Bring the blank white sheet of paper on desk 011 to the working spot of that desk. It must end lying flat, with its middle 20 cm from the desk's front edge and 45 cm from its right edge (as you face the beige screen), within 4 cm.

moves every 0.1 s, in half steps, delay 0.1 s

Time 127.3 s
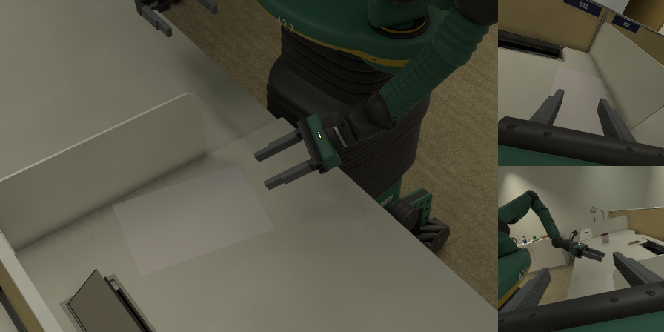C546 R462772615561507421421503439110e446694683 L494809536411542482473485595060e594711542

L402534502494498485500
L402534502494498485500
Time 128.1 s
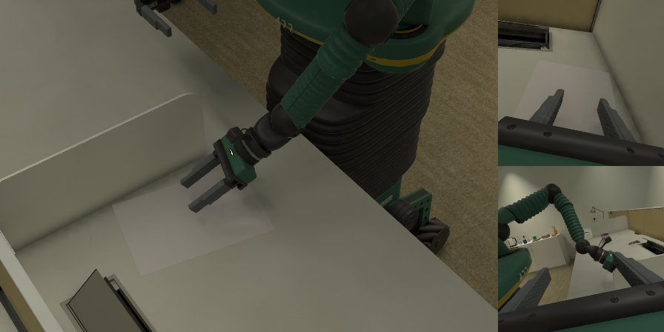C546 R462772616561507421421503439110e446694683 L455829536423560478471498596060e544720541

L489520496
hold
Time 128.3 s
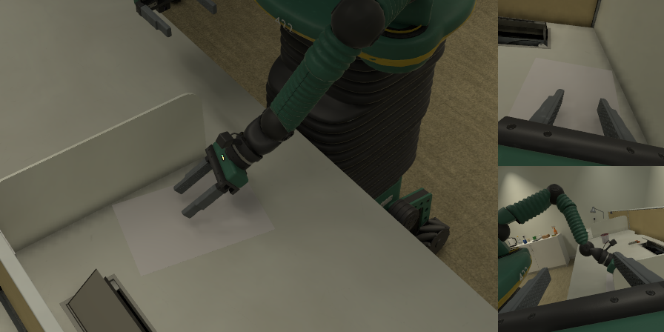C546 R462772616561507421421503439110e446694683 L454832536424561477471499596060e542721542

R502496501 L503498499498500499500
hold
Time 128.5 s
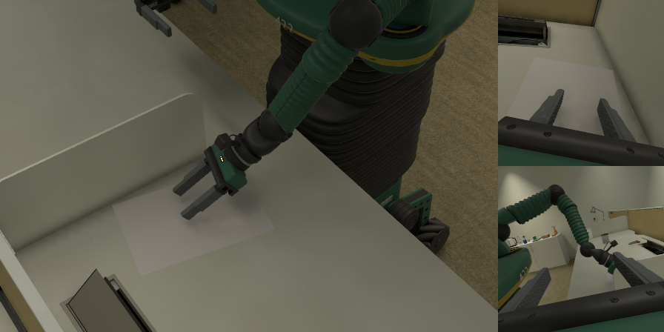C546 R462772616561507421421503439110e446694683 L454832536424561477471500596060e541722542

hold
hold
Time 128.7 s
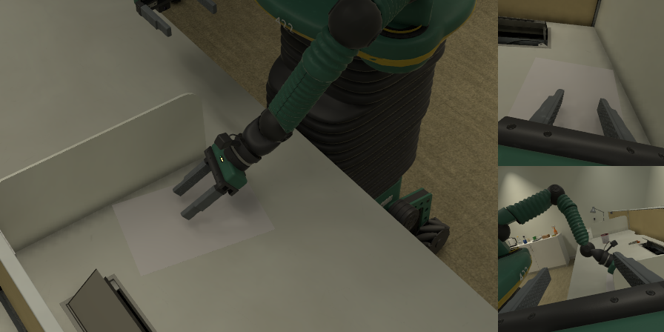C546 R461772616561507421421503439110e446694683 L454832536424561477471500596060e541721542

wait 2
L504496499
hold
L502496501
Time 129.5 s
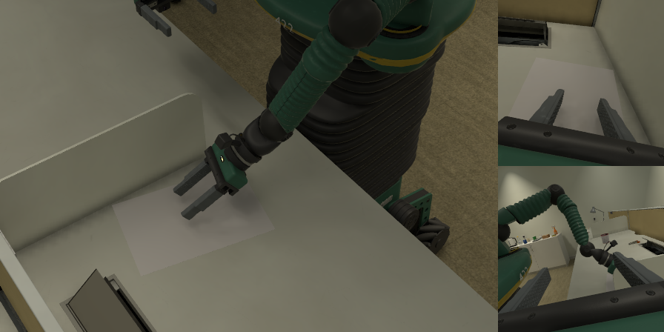C546 R461772616561507421421503439110e446694683 L454832536424561477471500596060e541721542

L502532501502500501500
L502532501
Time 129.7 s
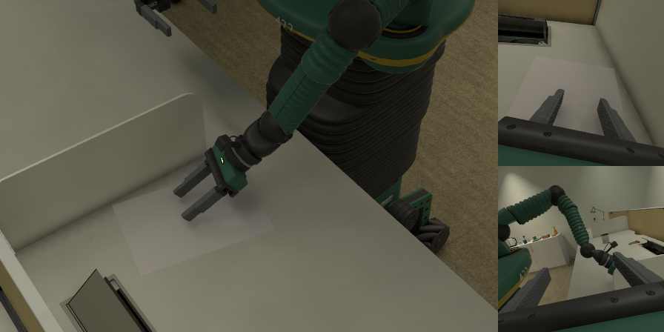C546 R462772616561507421421503439110e446694683 L454835536424561477471500596060e540722542

L503522499
L502510501
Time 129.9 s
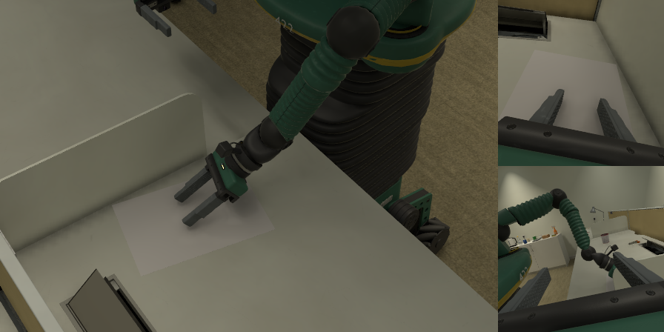C546 R461772616561507421421503439110e446694683 L454838536424561477471499596060e540726541

L504502501
L515502494501498498500e510502495
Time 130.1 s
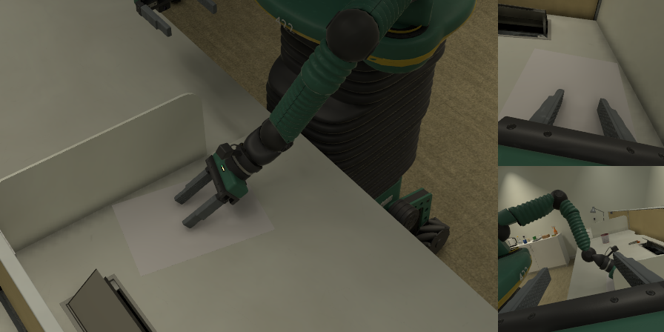C546 R462772616561507421421503439110e446694683 L454839536424560477471500596060e540728541

L531502483e523504489
L553502470501496498500e539498484
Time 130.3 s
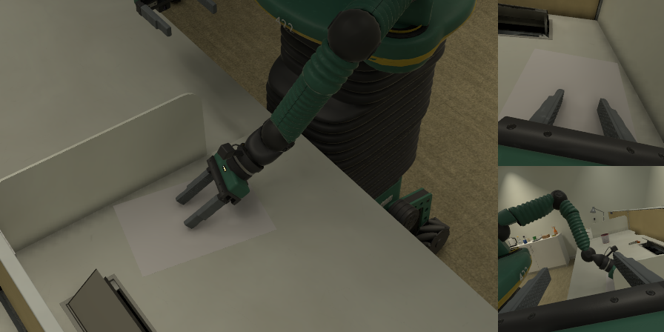C546 R461772616561507421421503439110e446694683 L455839535424561476470500595060e540728540

L571502459501494498500e551494482
L582502452501492496500e562494481
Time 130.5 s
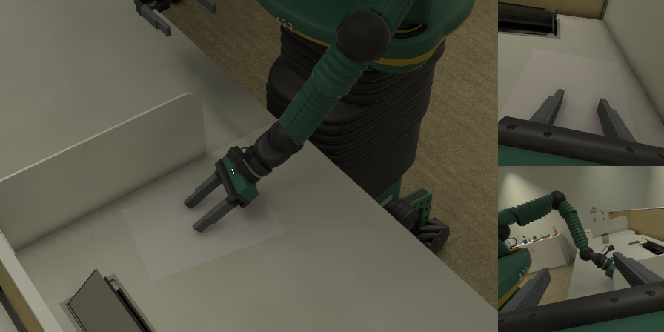C546 R461772616561507421421503439110e446694683 L461839531425561475469500595060e544727539

L586502447501492496500e565494482
L588502448503492499500
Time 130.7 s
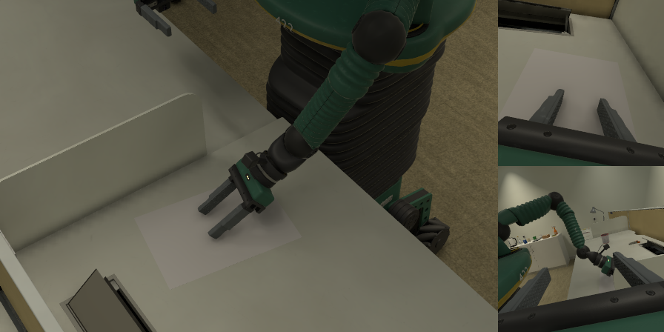C546 R462772616561507421421503439110e446694683 L469839526426562473466500594060e551726537

L590502449501494498500
L589502450501494498500
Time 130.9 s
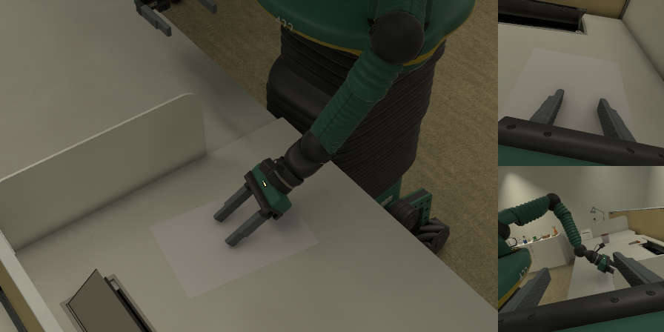C546 R462772616561507421421503439110e446694683 L478839521427562471463500593060e558726535

L590502449501492498500
L590502449501492498500e579498498
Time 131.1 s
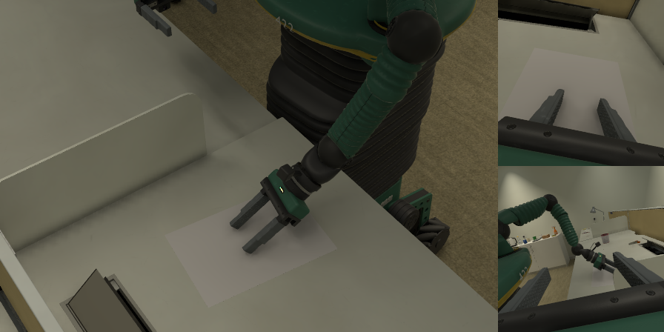C546 R462772616561507421421503439110e446694683 L487839516428562470462500592060e565725534

L588502448503492499500
L588502448503492499500
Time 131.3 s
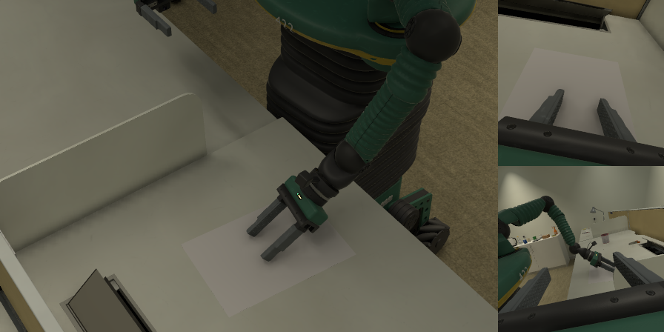C546 R462772616561507421421503439110e446694683 L496839510429562468459500591060e573724534

L590502449501492498500
L589502450501492498500
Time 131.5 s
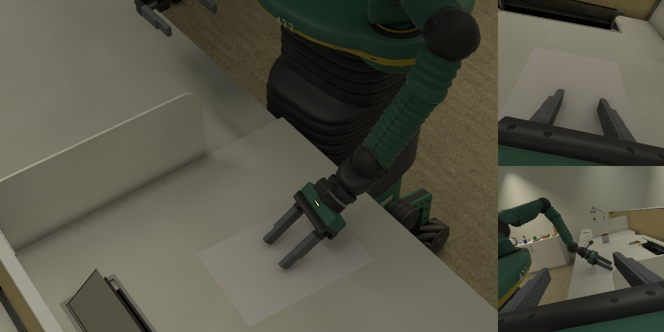C546 R462772616561507421421503439110e446694683 L505839505430562466457500590060e581724534

L587502452501494498500
L580502453500494500500e567512515
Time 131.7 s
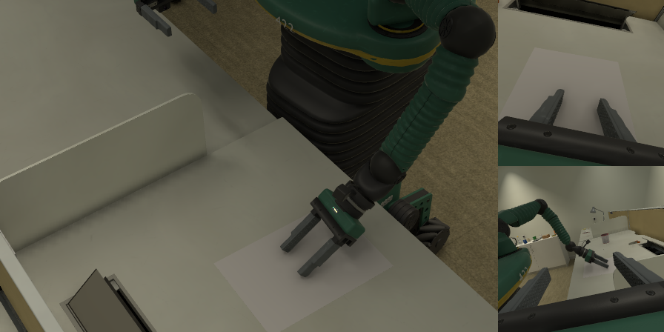C546 R462772616561507421421503439110e446694683 L516839499431563464454500589060e592725536

L572502457502494501500
L557502469501494498500
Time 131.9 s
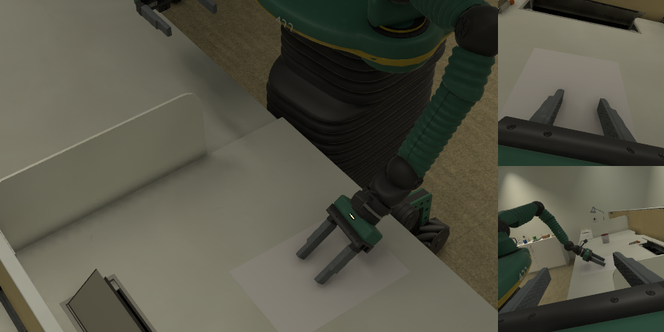C546 R462772616561507421421503439110e446694683 L523839494431562463452500588060e598726538

L538502481501496498500
L520502492
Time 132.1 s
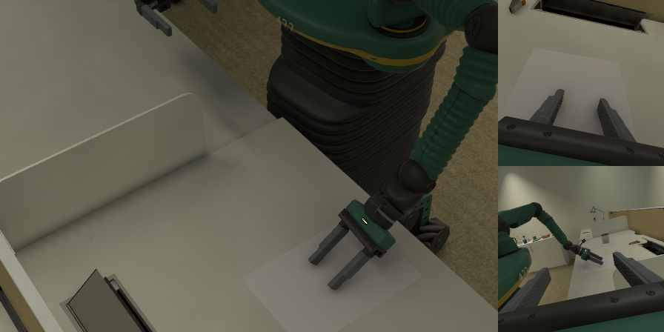C546 R462772616561507421421503439110e446694683 L526839492432562462451500587060e600726539

hold
hold
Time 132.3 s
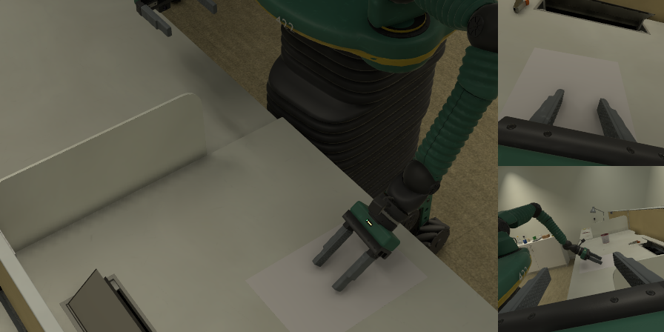C546 R462772616561507421421503439110e446694683 L528839492432562462451500587060e601726539

hold
L504482501
L508460503501500498540
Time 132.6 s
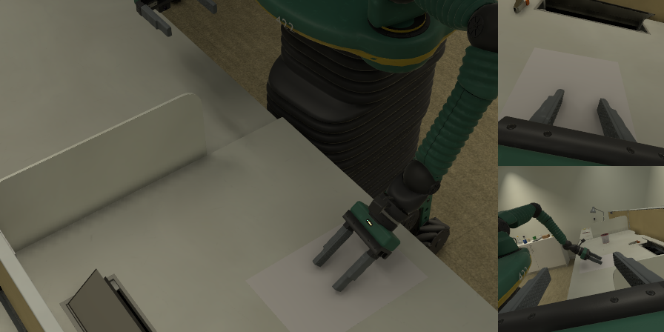C546 R462772616561507421421503439110e446694683 L528839492432562462451500587060e601726539

L514428507500500500540
L526406515500500500540
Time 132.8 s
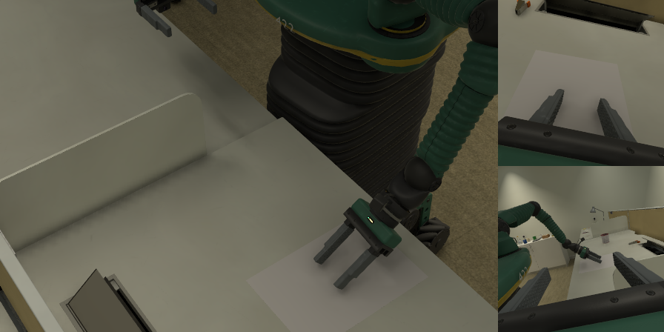C546 R462772615561507421421503439110e446694683 L529835492432563462451500587067e601722540

L536396523500500500529
L541402527
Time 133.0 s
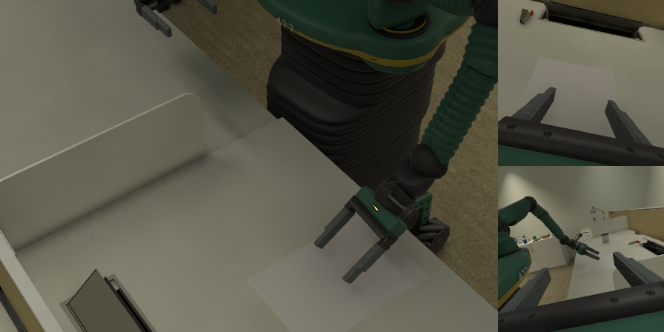C546 R462772615561507421421503439110e446694683 L531826493432563462451500587095e603713544

L535424523
L526450517
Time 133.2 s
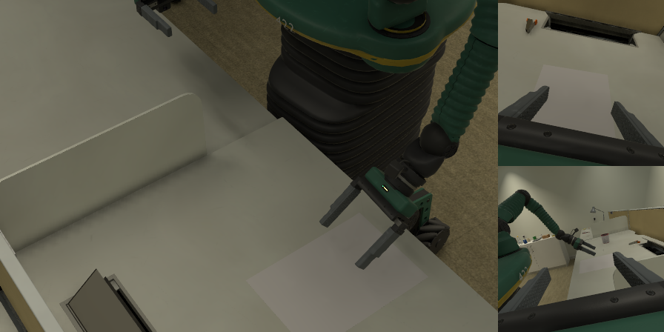C546 R462772615561507421421503439110e446694683 L535816495433563461450500587110e604704550

L513474511
hold
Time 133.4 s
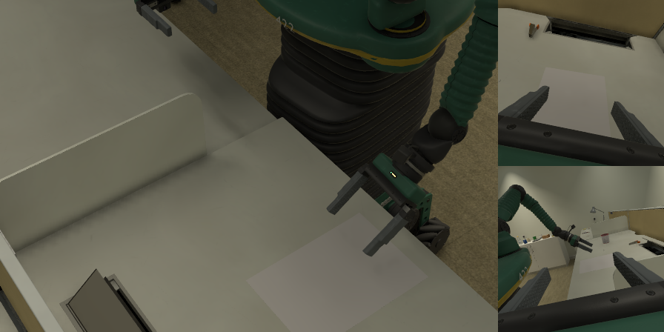C546 R462772616561507421421503439110e446694683 L538810497433563461450500587110e605698554

hold
hold
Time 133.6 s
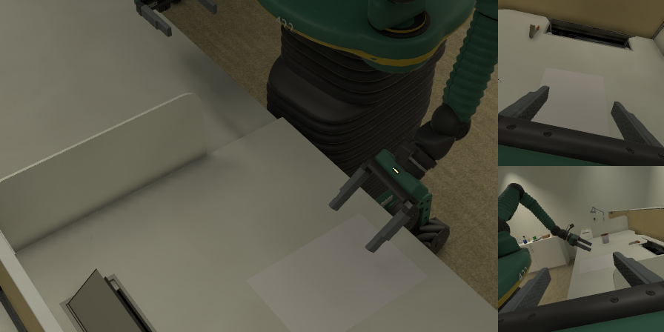C546 R462772615561507421421503439110e446694683 L539809498432563462451500587110e605697555

hold
R501498503
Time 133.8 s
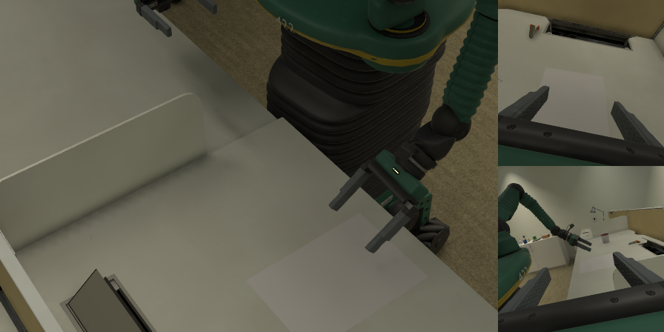C546 R462772615561507421421503439110e446694683 L539809497432563462451500587110e605698555

hold
hold
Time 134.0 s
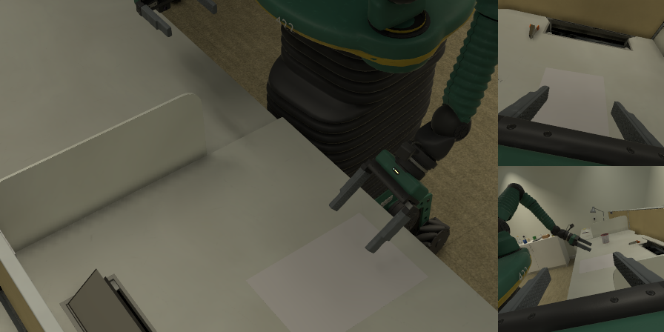C546 R462772615561507421421503439110e446694683 L539809497432563462451500587110e605698555

hold
hold
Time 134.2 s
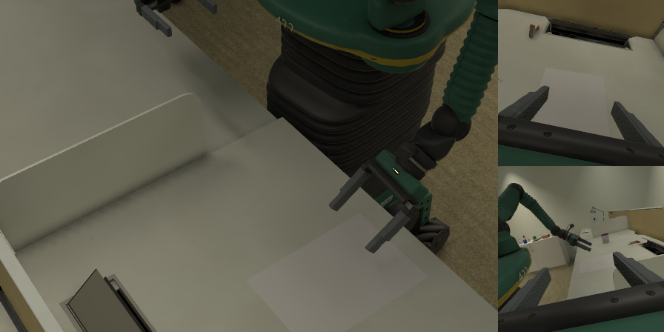C546 R462772615561507421421503439110e446694683 L539809497432563462451500587110e605698555

hold
hold
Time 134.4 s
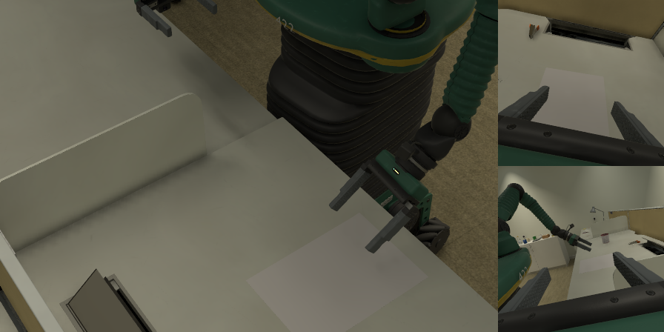C546 R462772615561507421421503439110e446694683 L539809497432563462451500587110e605698555

done
